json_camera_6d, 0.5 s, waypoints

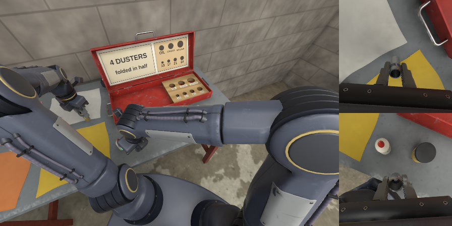R -133 124 524, -20 46 86, 63 -61 47, 28. L -421 7 647, 0 61 79, 95 24 -18, 23. Base. Camera 591, 0 -61 -79
{"right": {"position": [-0.133, 0.124, 0.524], "rotation": [-0.748, -0.642, 0.170, 0.633, -0.612, 0.474], "gripper": 0.028}, "left": {"position": [-0.421, 0.007, 0.647], "rotation": [0.299, -0.752, 0.587, 0.954, 0.239, -0.181], "gripper": 0.023}, "base": [0.000, 0.000, 0.000]}

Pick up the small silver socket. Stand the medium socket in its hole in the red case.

{"right": {"position": [-0.089, 0.047, 0.526], "rotation": [-0.672, -0.707, 0.222, 0.718, -0.548, 0.429], "gripper": 0.000}, "left": {"position": [-0.410, -0.028, 0.608], "rotation": [0.299, -0.752, 0.588, 0.954, 0.238, -0.181], "gripper": 0.001}, "base": [0.000, 0.000, -0.001]}
